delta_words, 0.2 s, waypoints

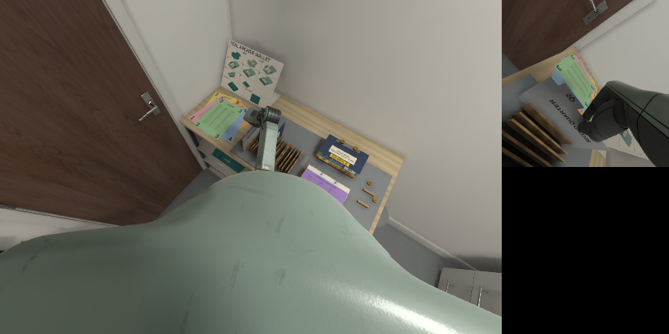R 29 775 626, 24 92 32, -80 0 60, 0, tips 20 49 148, 22 63 150, 8 53 82, -14 49 73. Base. Camera 1737, 0 90 43, 100 0 0

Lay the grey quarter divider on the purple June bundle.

R up 47 tipaway 0t504532485i507466483m500500497r500501498 B500500500
